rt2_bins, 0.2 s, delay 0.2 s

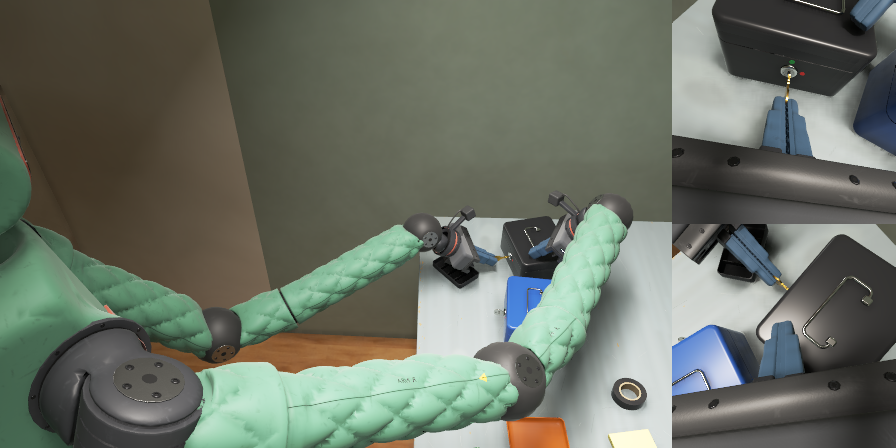R 994 -262 95, -13 60 -79, 97 23 1, 0. L 961 -169 37, 63 -50 -59, -62 -78 0, 1. Camera -10 -698 1172, 50 54 -68, 69 -72 -7

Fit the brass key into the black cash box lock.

0 128 127 128 128 128 128 251 125 129 127 128 128 128 255
